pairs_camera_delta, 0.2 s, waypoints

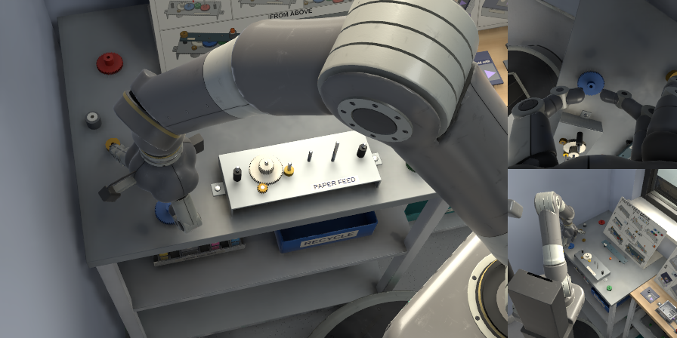R -138 51 1074, -6 45 89, -55 -76 35, 24, tips 0 -25 158, 30 123 158, 0 22 160, -30 123 158. Base. Camera 1004, 4 -48 -87

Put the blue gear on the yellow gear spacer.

position x=+0 y=-1 z=+0 rotation rx=+0.0 ry=-0.2 rz=+0.3 grip=-1 thumb thumb_x=+0 thumb_y=+0 thumb_z=+0 index index_x=+0 index_y=+2 index_z=-1 middle middle_x=+0 middle_y=-1 middle_z=+0 ring ring_x=+0 ring_y=+1 ring_z=-1 | base forward=+0 left=+0 turn_left=+0.0
